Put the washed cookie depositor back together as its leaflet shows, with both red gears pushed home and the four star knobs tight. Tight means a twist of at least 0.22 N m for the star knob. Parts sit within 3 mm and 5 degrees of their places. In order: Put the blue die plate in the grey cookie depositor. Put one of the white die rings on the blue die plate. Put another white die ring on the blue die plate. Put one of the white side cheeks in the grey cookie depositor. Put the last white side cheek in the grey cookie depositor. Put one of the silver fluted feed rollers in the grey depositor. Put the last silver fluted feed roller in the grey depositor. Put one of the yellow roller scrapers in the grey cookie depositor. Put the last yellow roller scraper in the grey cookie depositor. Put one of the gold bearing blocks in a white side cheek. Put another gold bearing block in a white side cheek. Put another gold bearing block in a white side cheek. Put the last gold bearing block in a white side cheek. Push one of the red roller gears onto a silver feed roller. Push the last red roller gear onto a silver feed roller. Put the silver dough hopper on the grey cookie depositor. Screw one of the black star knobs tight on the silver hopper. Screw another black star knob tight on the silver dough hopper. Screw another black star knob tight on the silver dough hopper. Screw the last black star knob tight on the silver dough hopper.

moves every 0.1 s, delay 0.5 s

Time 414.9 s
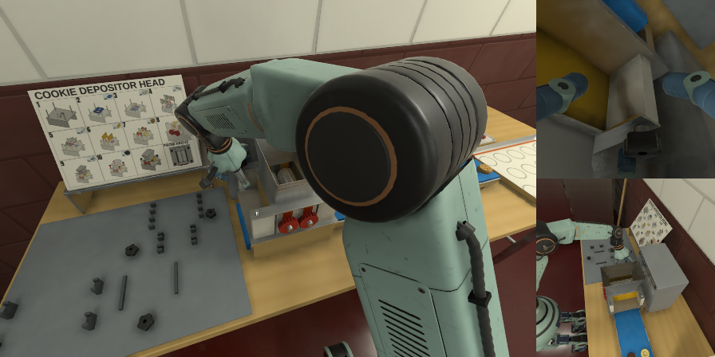C544 R478613367517594530445484582077t500458646i536521647m450528648e521525286

R491503514m515511501
R497504516m509517502
R505505516m500520504
R511506514m490519505
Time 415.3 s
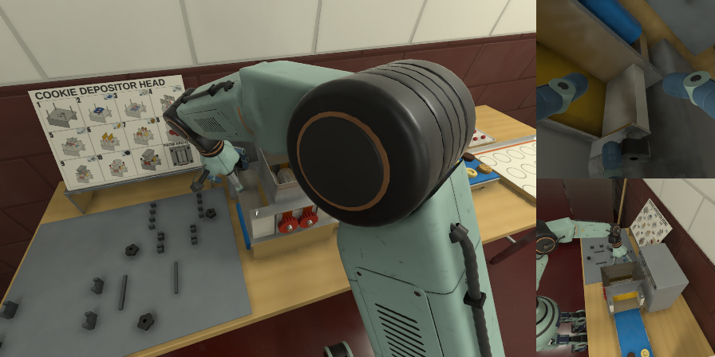C544 R474613365518594530447484583071t500458646i536521647m453510645e519525286

R516504508m483514506
R517502500m480507504
R515500493m482500503
R511500489m486494501
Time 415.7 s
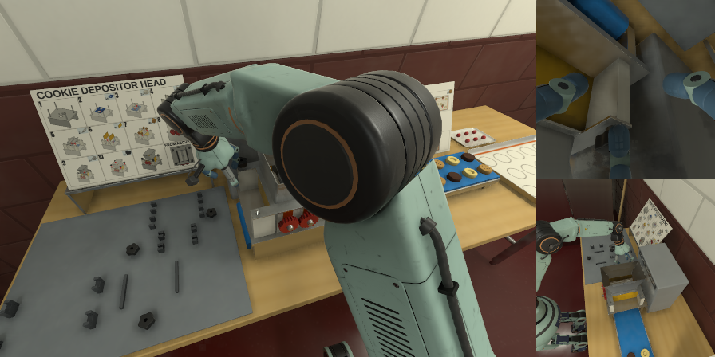C544 R471612370518593531446483583055t500458646i536521647m479511641e516528289

R505500486m493490501
R499500485m500489500
R493500487m507490500
R488500490m512489499
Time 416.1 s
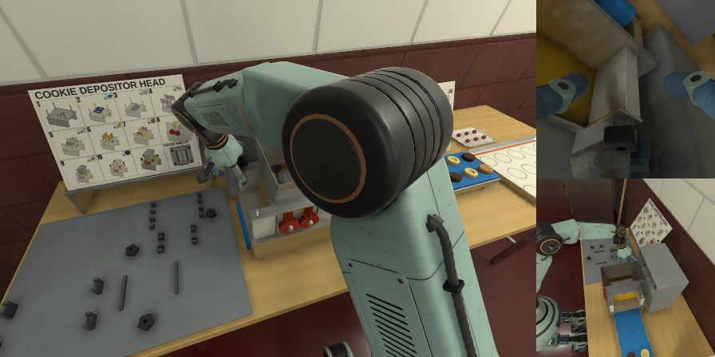C544 R477613371517594530445484582072t500458646i536521647m466536647e518527289

R485500494m516491499
R483500500m519492498
R485501507m518498498
R488501512m519505499
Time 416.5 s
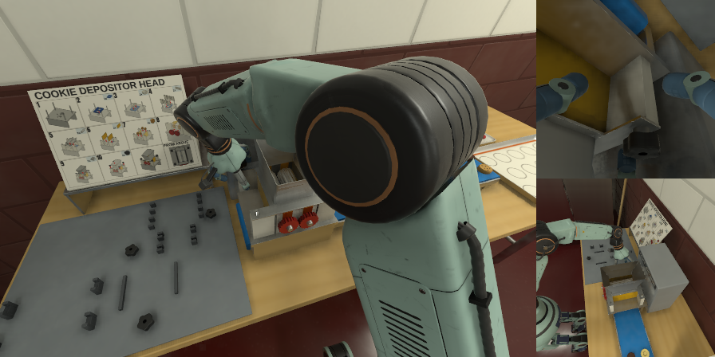C544 R478613366517594530446484582078t500458646i536521647m449528648e520524286

R494502515m513512501
R501504516m505516503
R509505514m496516504
R514504511m489516505
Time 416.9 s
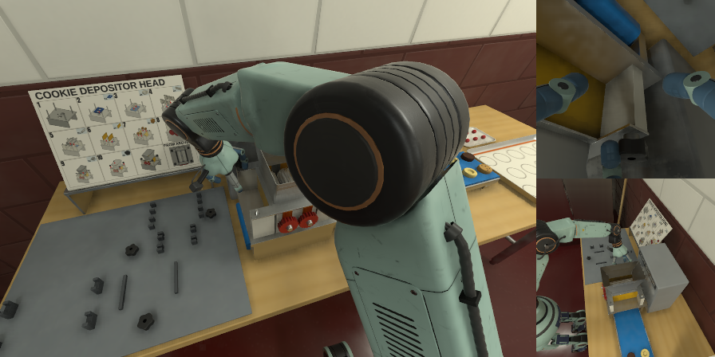C544 R473613365518594530447484583070t500458646i536521647m455507645e518525287

R517503504m482511505
R517502497m480505504
R514501491m481498503
R509500487m486491501
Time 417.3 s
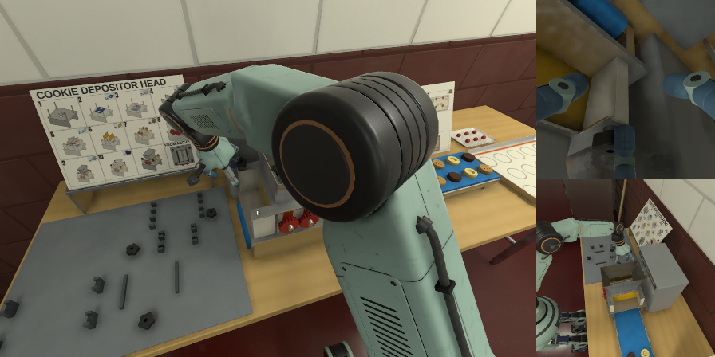C544 R472613370518594531446483582055t500458646i536521647m481514642e516528289

R502499484m493488500
R497499484m500486500
R491498487m508483500
R487498490m515480499
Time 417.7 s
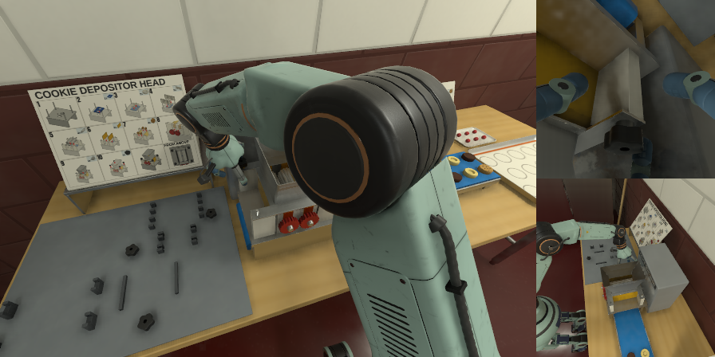C544 R477614371517594530445484582072t500458646i536521647m467537646e519527289

R485498494m522478499
R484496496m530477498
R486492495m537477497
R489487493m543478495
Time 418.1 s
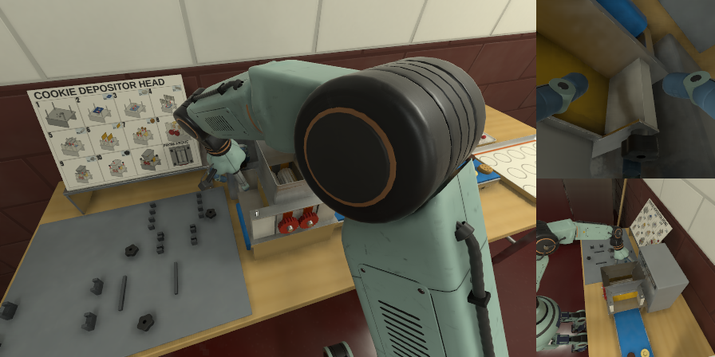C544 R478614366517594529445484582083t500458646i536521647m446537647e520525286

R492482492m548479493
R493481492m552479490
R497492496m537486489
Rm501504502
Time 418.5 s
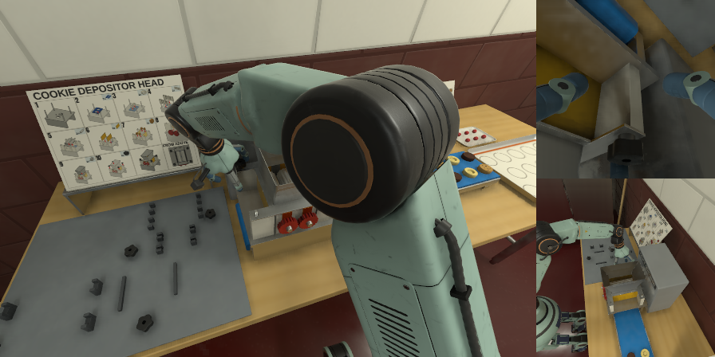C544 R473614366517595528446485583086t500458646i536521647m435528646e517526287

Rm483512508
Rm479513509
R501499502t500505500i496497500m493505504
R510499515
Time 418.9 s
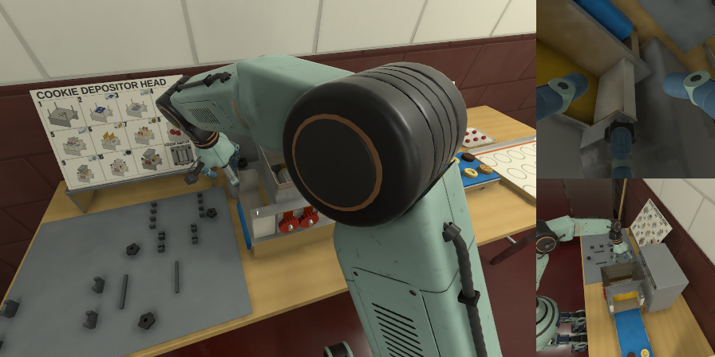C544 R472608366517594529446484583053t500458646i536521647m480508639e518525287

R518499528500498500500t500505500i495498500
R519500527498488502500t500505500i495498500
R515501517497478503500t500504499i495497499m504497499
R510503507499479503500t500512497i485491495m514491495
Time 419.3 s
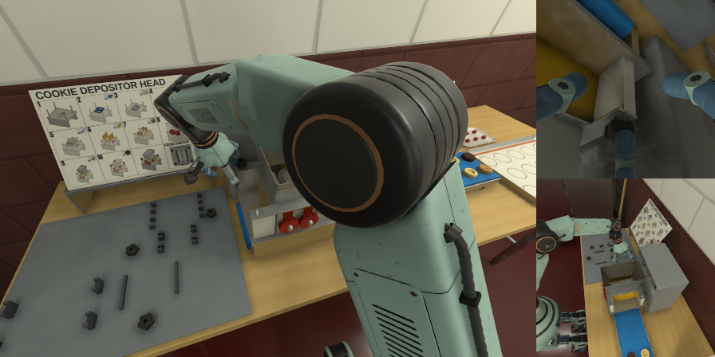C544 R472608366517594530446484582063t500458646i536521647m469518646e518525286

R504507502500485502500t500503499i495497499m504498499
R501506500500492500500t500499501i502501501m496502501
R500503499500497500500t500495502m493505503
Rm494504502
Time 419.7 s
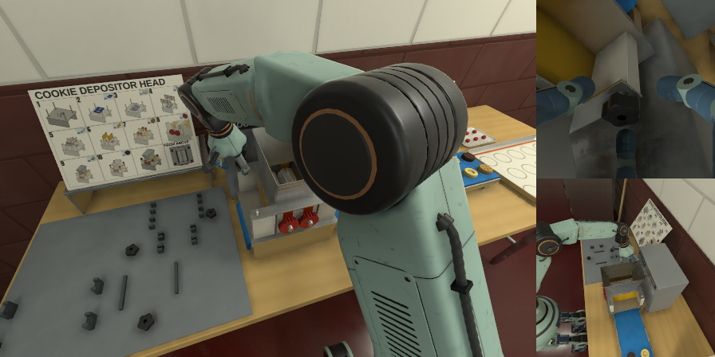C544 R478608375512595529436485575053t500465646i530518647m472517646e520527289

R500500500m497502501
Rt500505500i496498500m504498500
Ri496498500
Rt500505500i496498500
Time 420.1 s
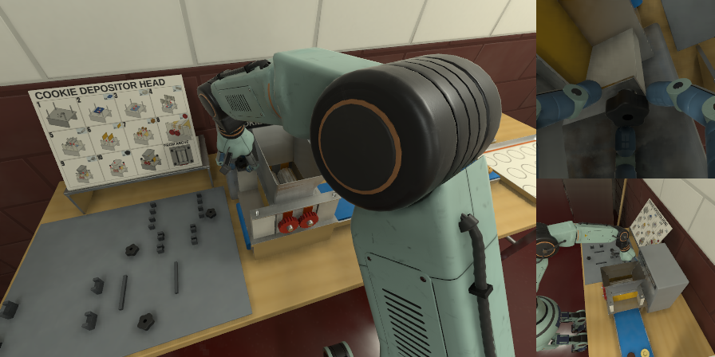C544 R480610376504595530423484562044t500469646i525514646m474515645e524525289

Rt500505500i496498500m504497500
Rt500505500i496498500m504497500
Rt500505500i496498500m502499500
Rt500505500i496498500m500500499
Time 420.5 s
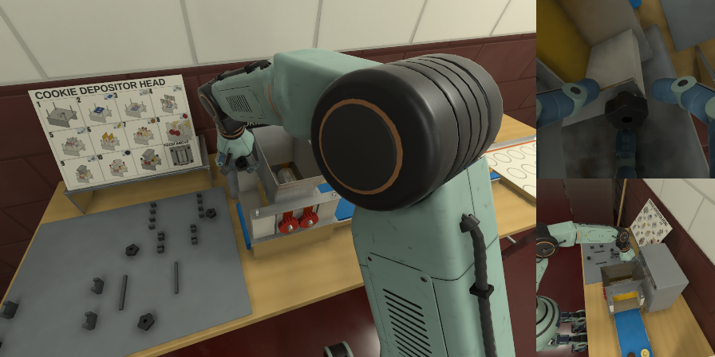C544 R480610376504595530423484562046t500470647i526515646m472516647e524525288

Rt500505500i496498500
Rt500501499i499499499m503498499
Rt500510495i487492493m516490493
Rt500518491i478486487m526485487
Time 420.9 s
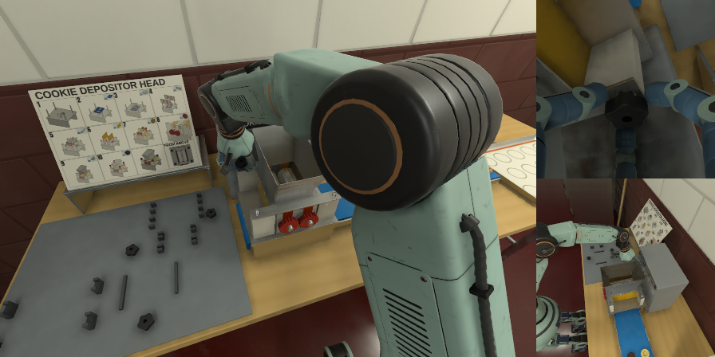C544 R480610376504595530423483562035t500476646i522513646m476514647e524525289

Rt500519491i477486486m526485486
R500499500500501500500m526485486
R499499500500508499500t500519490i477486486
R499499500500515499500m526484485
R498500500500520499500t500520490i475487485m526483485
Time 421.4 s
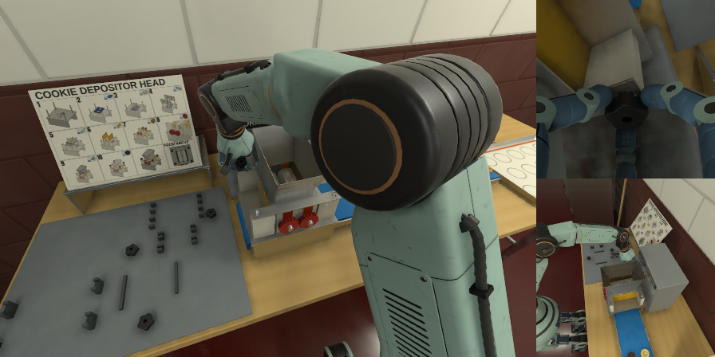C544 R480610376504595530423484562030t500479646i519511646m477513646e524525288

R498500500500522498500t500522488i471487482m528480482
R497500500500523498500t500525486i468487479m529478479
R497500500499524498500i467487479m529477479
R498500500499522499500i467488480m529476479
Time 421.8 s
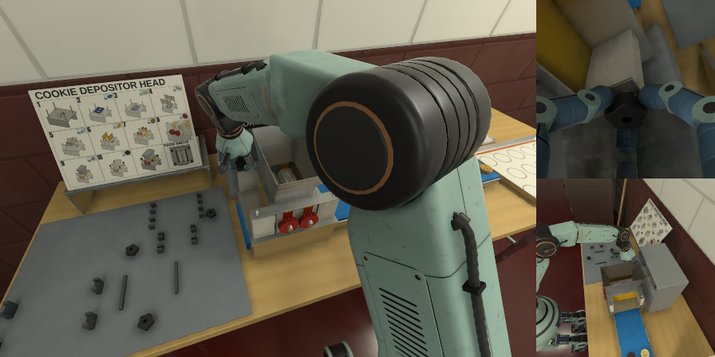C544 R480610376507595529428485568028t500480646i519510645m478514646e523525289

R498500500500519499500i467489480m528475479
R498500500500516499500
R498500500500512499500t500525485i466491480m527473478
R499500500500509499500
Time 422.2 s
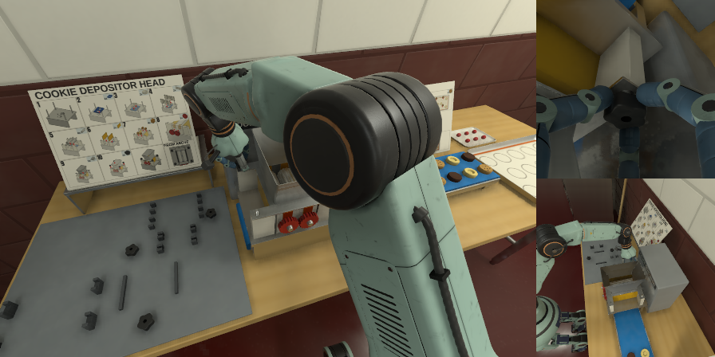C544 R479610377518595524454486588028t500480646i519507645m480516646e519530293

R499500500500506499500i466493480m526472478
hold
Ri466494481m526470478
hold
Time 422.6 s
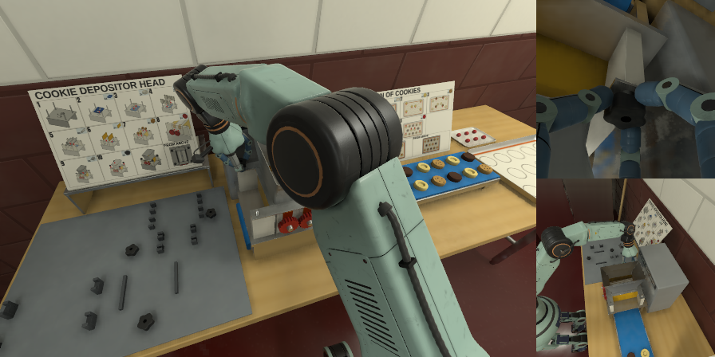C544 R479610377525595518477488597027t500480646i519506644m481516646e515535297

hold
Rt500513494i483494492m516485491
Rt500499500i500499500m501500500
Rt500498500i502501500m499501500
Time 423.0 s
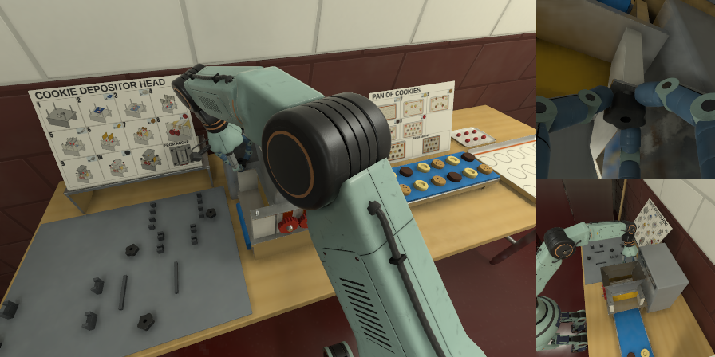C544 R479610377527595516483489598027t500480646i519506644m481516646e513537298

Rt500496500i503502500m497502500
R500500500500501500500t500490500i507506501m492503500
Rt500489500i508509501m491501499
Rt500493501i506507502m493499500
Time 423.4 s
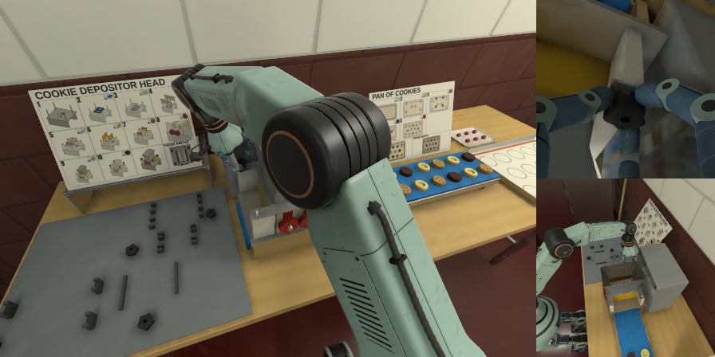C544 R479610377527595516483489598028t500480646i519506644m480516646e513537298

Ri503505501m498498500
R499495499
R497486497500499500500m501498500
R490484492500495501500
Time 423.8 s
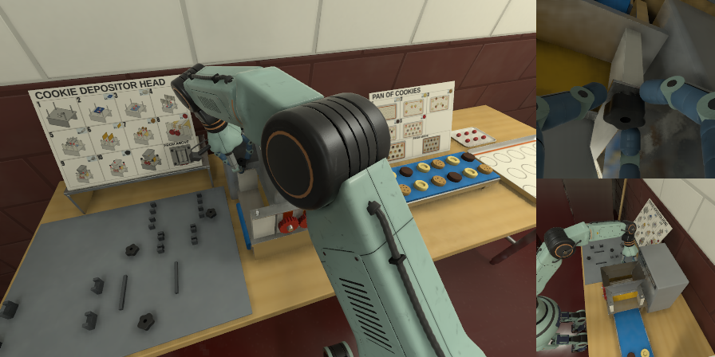C544 R479610377527595516484488598041t500472646i524510645m475519647e513537298

R480491486499491501500t500499500
R469499480498487501500
R458504475498484501500
R452508472498482502500
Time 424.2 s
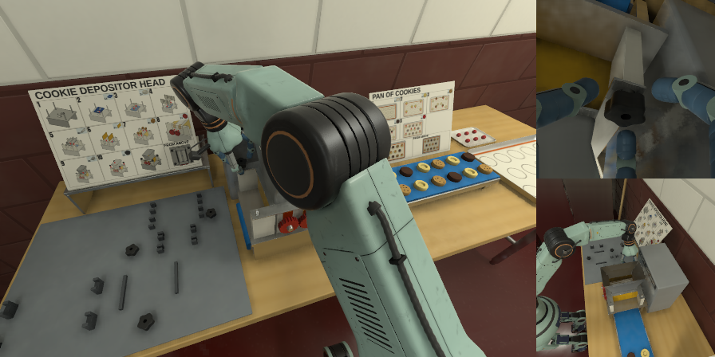C544 R478608377527595516484488598050t500468647i528516646m471518646e513537298

R450512472498481502500
R450517473499480502500
R450521474499479502500
R451525475500478502500
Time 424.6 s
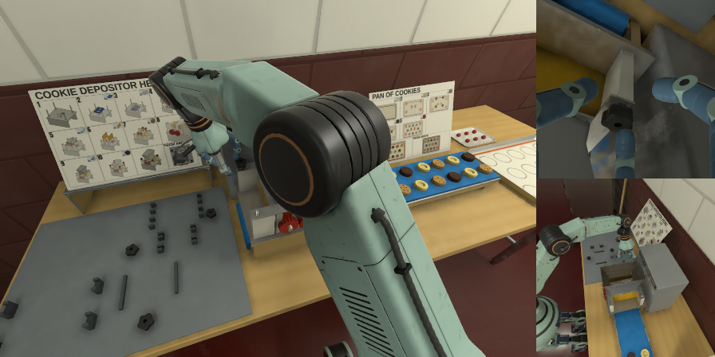C544 R468605370523596518469490594050t500467647i528516646m471516646e511535295

R452529476500478502500
R453531477500479502500
R454533478501480502500
R455534479502480502500
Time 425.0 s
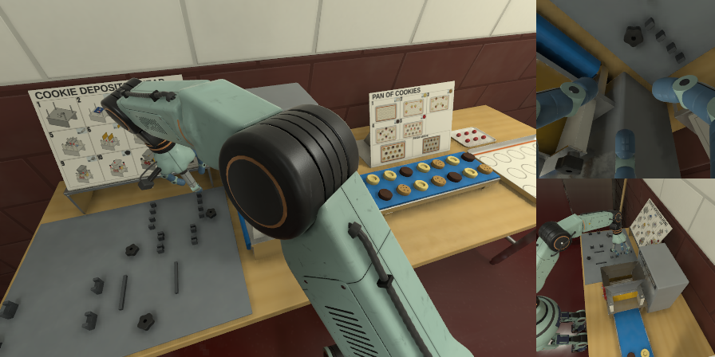C544 R446611358515596522443490582050t500467647i528516646m471516646e504536290

R457535479502480501500
R460534480502482501500
R463531481502485501500
R470527484502487501500
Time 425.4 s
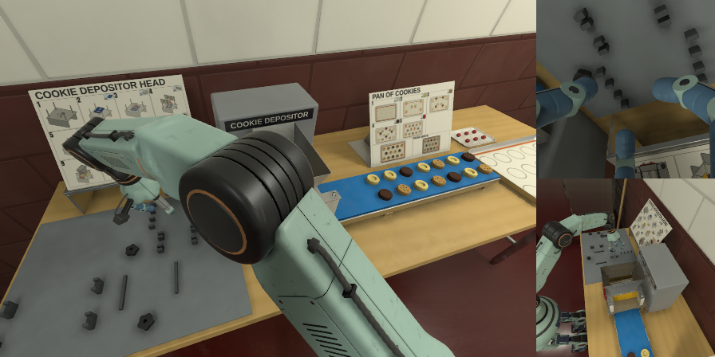C544 R425624348506597525420489560050t500467647i528516646m471516646e494542288

R478523488502488501500
R486520493502491501500
R494516498
R499512500
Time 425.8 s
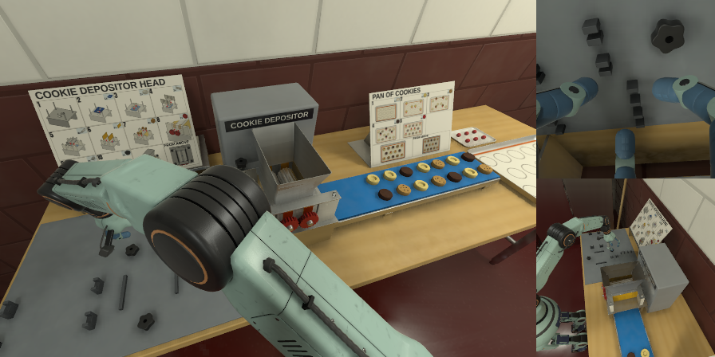C544 R407639339498596528407488535050t500467647i528516646m471516646e484552285

hold
R501501500
hold
hold
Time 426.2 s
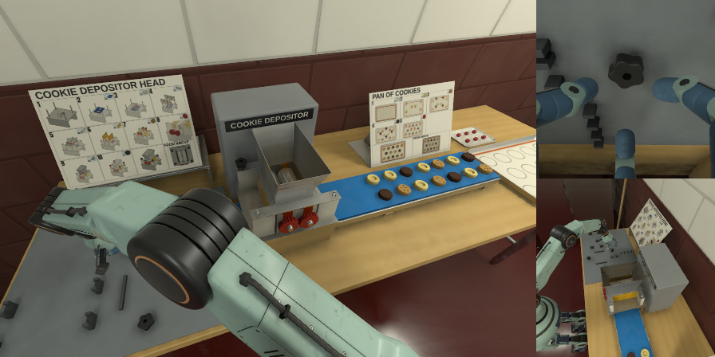C544 R398648334493595530403487520050t500467647i528516646m471516646e478559283

R500504499t500497500i503502500m498502500
R501508497
R501511497
R500513499
R500513500
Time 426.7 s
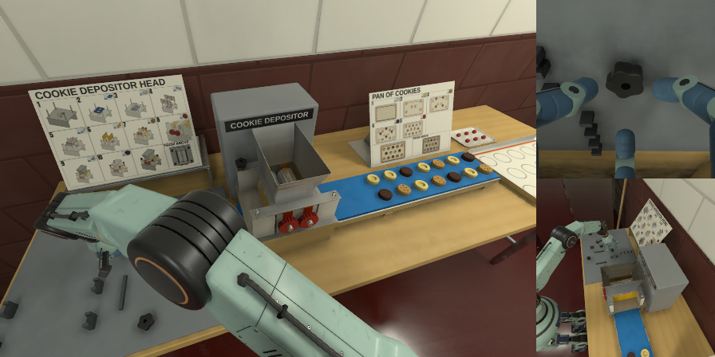C544 R398651334493595530403486520050t500467647i528516646m471516646e477560283

R500510500
R500505500
hold
hold
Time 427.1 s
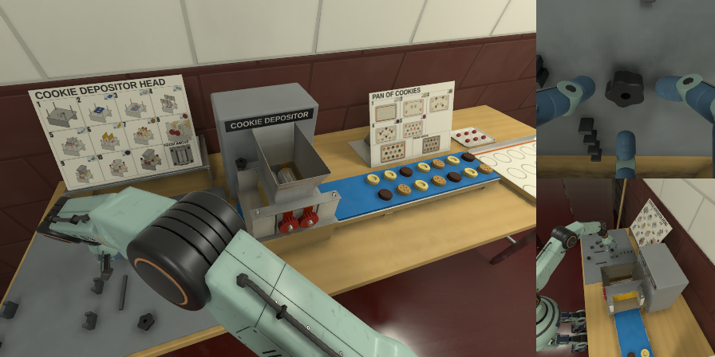C544 R398653333493595530403486520056t500464647i531518646m469518646e477561283

Rt500505500i496498500m504497500
hold
Rt500506500i496498500
Rt500505500i496498500m504498500
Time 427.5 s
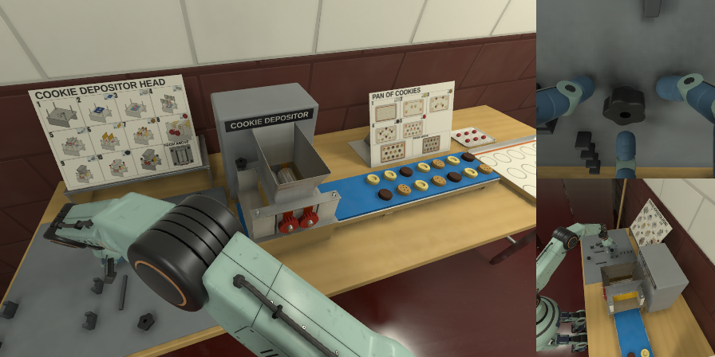C544 R398657333493595530403486520056t500464647i531518646m469518646e476563284

Rt500505500i496498500m504498500
Rt500505500i496498500m504498500
Rt500505500i496498500m504498500
Rt500505500i496497500m504498500
Rt500505500m504498500
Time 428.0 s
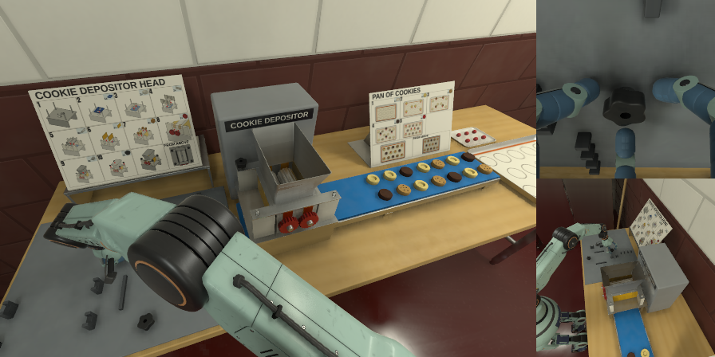C544 R398658333493595530403486520047t500469647i528516646m472516646e476563284

Rt500505500i496497500m504498500
Rt500503499i497498499m503498499
Rt500507497i491494496m509494496
Rt500512494i485491492m515491492
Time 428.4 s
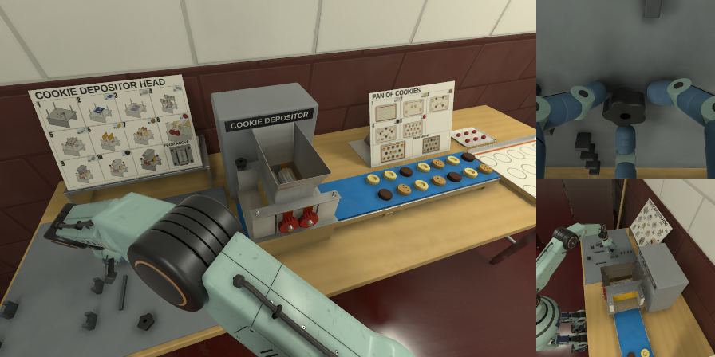C544 R398658333493595530403486520037t500475647i524514646m477514646e476563284

Rt500513494i484491492m516490492
Rm515491493
hold
hold
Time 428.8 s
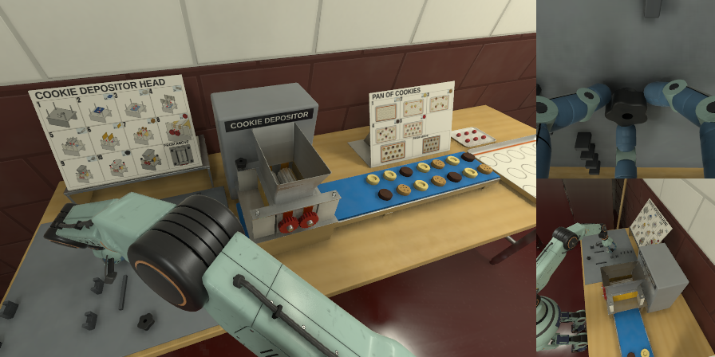C544 R398658333493595530403486520032t500478647i522513647m479513647e476563284

R500486500
R501473500
R506470500
R513474499
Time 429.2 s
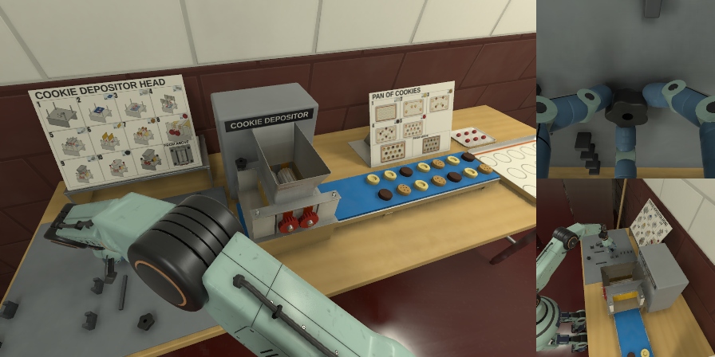C544 R398658333493595530403486520029t500479646i521512646m480512646e476563284

R525474500499502500500
R537472500499504500500
R545471499499504500500
R550469499499504499500
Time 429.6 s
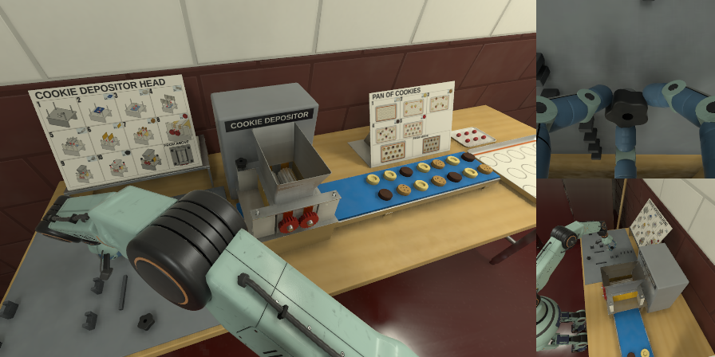C544 R399650333492595530403486520029t500479646i521512646m480512646e477560283

R552468499498505499500
R553468499498506499500
R553469499498507499500
R553471499498508499500
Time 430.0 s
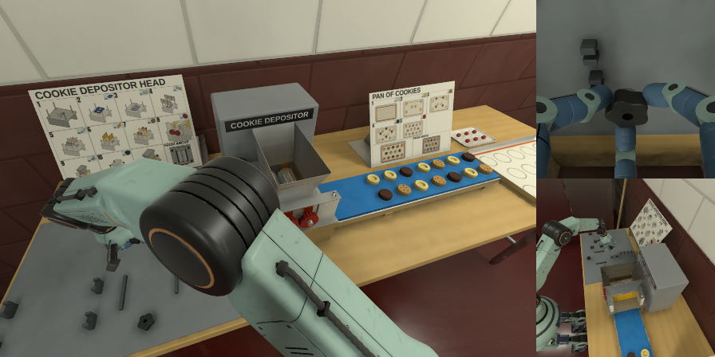C544 R411639333493595530404485524029t500479646i521512646m480512646e486546282

R553472500498509499500
R554473500498509499500
R556474500498509499500
R555475500498509499500
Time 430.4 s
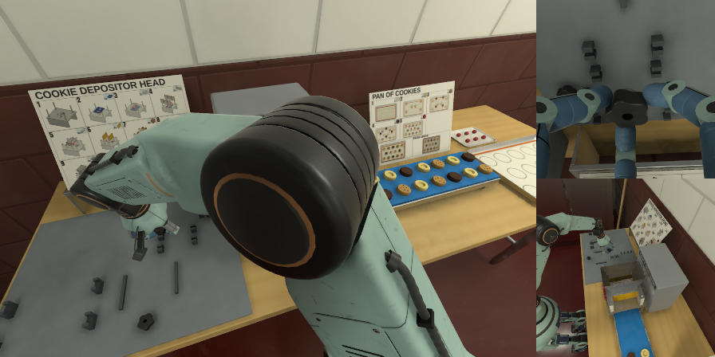C544 R434625333495596528406486531029t500479646i521512646m480512646e504529279

R554476501499508499500
R552478501499507498500
R547482501499507498500
R541485501499505499500
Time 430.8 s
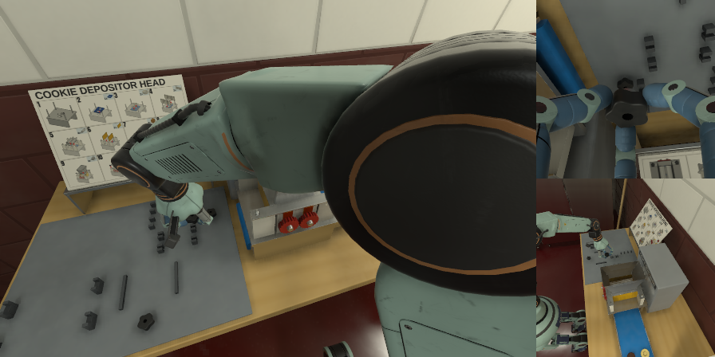C544 R457613332498596527411487543029t500479646i521512646m480512646e522518273

R532489502499504499500
R524495502499504499500i484491492m514493493
R513504504
R505509505
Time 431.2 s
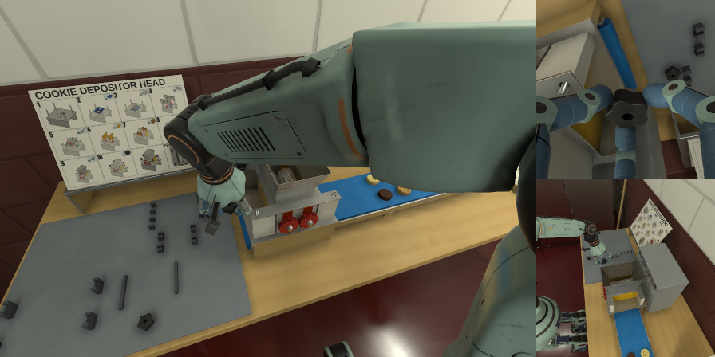C544 R480603333502597525416488553029t500479646i521512646m480512646e538511264

R501508504
hold
hold
hold
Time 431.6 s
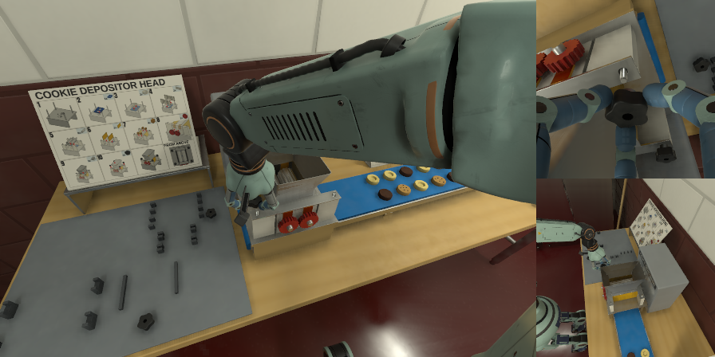C544 R493600333503597524419489558029t500479646i521512646m480512646e545509258

R500500500
hold
R500503500
R500507500500501501500
R499508500
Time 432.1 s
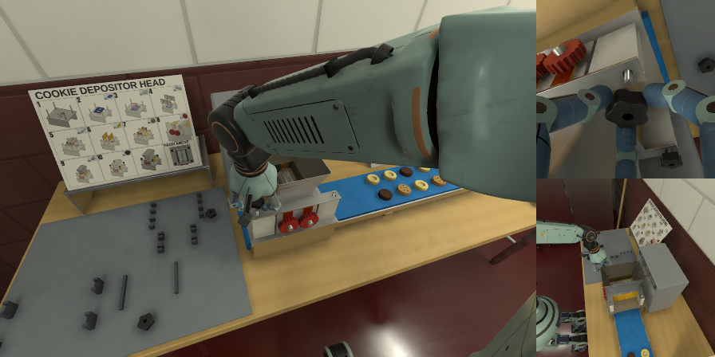C544 R493602334504597523419489558029t500479646i521512646m480512645e544509259

R499506500501500501500
R500505499
R500504499
R500503500
R500503501
R500503500
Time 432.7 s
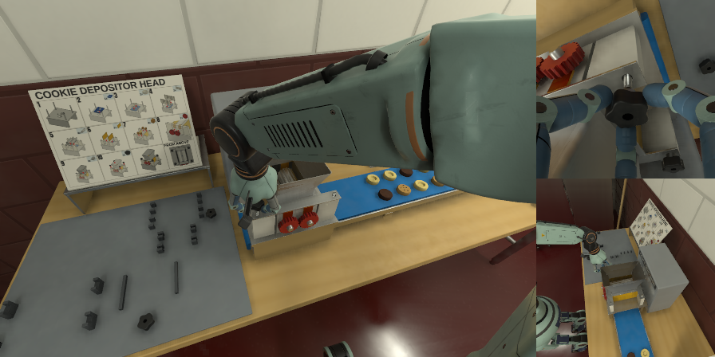C544 R493605334503597523420489559029t500479646i521512646m480512645e544509259

R500502500
hold
hold
R500502500
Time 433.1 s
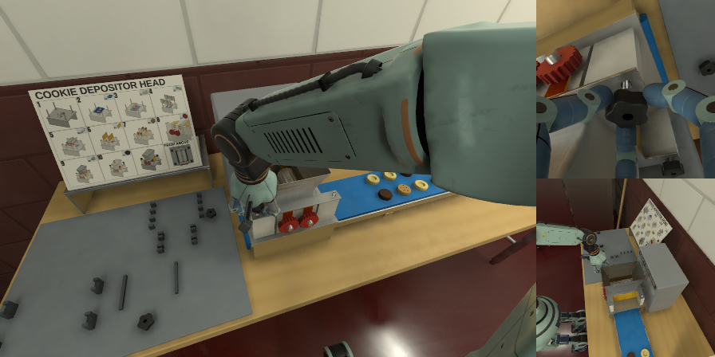C544 R493607334503597524420488559029t500479646i521512646m480512645e544509260

R500503500
R500503500500504500500
R500503500500509500500
R499501500500515500500i483492491m513492494
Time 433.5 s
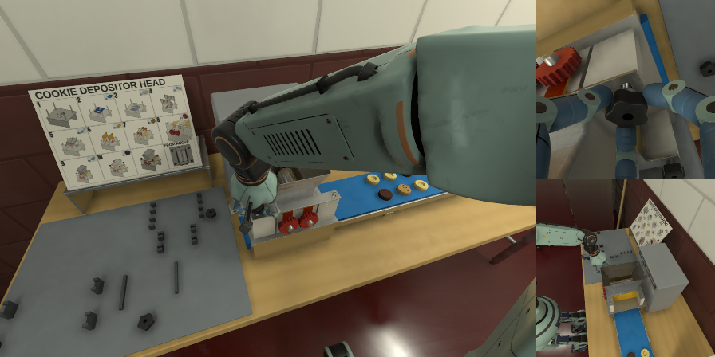C544 R493607334503597524420488559029t500479646i521512646m480512645e543509260

R499501500500520500500
R499501500500522500500
R499501500500522500500
R499501500500514500500
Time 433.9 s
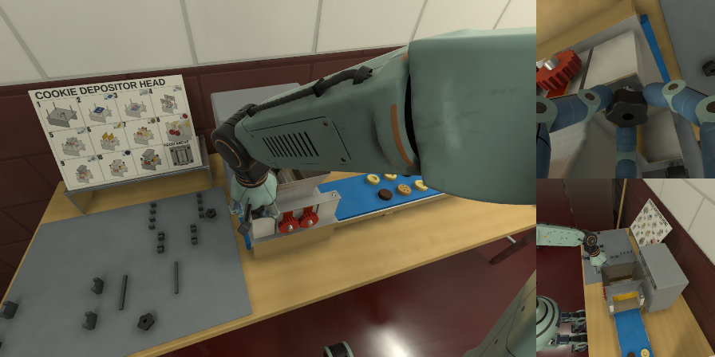C544 R493609334504597524422488562029t500479646i521512646m481512645e543510260

hold
hold
R499504497505488497500t500509496i487494495m510494496
R498507494509477495500t500503499i496498499m504498499
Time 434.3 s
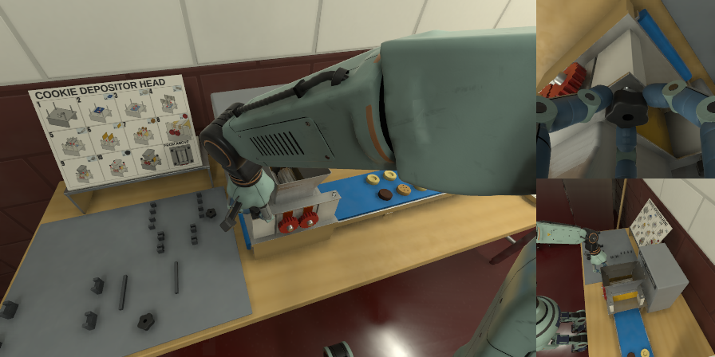C544 R493609334511597522443488582029t500480646i521512646m480512646e541510263

R497509491506482496500t500498500i502499500m500501500
R496511488t500495501i505499500m501502499
R497508487t500493501i507502501m502501499
R500504487t500481501i516508501m496506498
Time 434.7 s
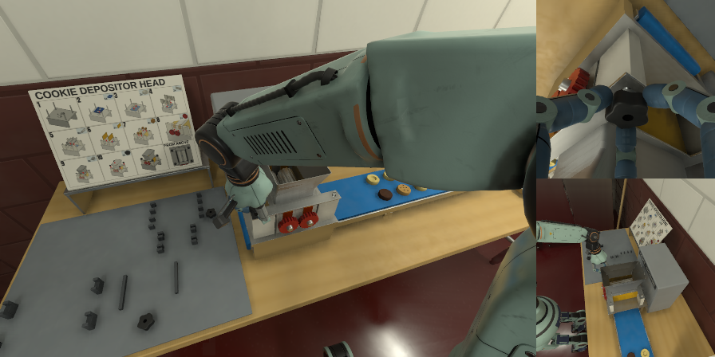C544 R493609334513597523448487585029t500480646i520512645m480512646e539511264

R503502485t500482500m497506498
R504501484t500486500
R502500484m504498498
R498500484i502501500m508495498
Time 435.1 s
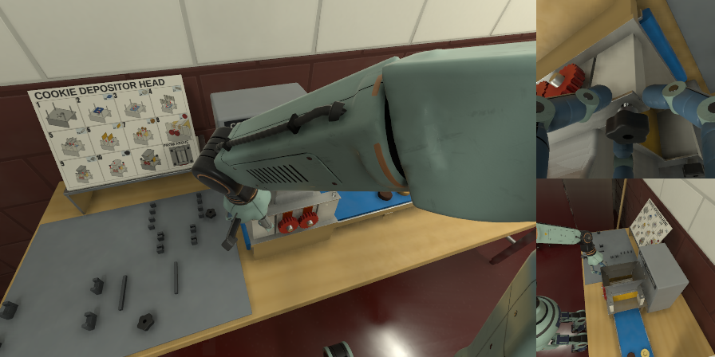C544 R492612331512594532432484572040t500478646i521513645m467516648e542510261

R492499486m512494498
R487499490m516496498
R484500496m516497499
R484500503m513504499
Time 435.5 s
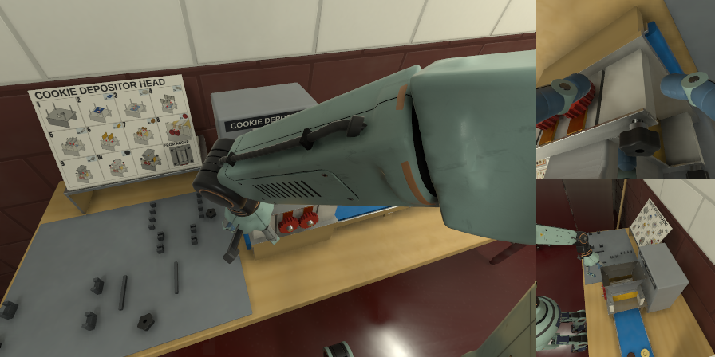C544 R493612325512594532432484571074t500459646i535520646m454527647e544509258

R486501509m509508501
R490502513m504511502
R497502516m498512503
R504502516m492510503
